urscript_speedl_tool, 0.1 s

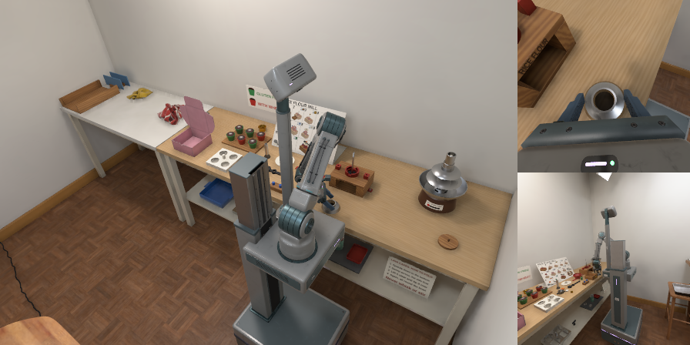R 239 1251 1229, 61 79 -6, -10 0 -99, 73. Base. Camera 2069, -6 64 77, 100 10 0

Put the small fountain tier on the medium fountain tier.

speedl(in_tool([0.000, 0.000, 0.000, 0.00, 0.00, 0.00]), a=5)
rq_move(178)
set_base([0.000, 0.000, 0.00])
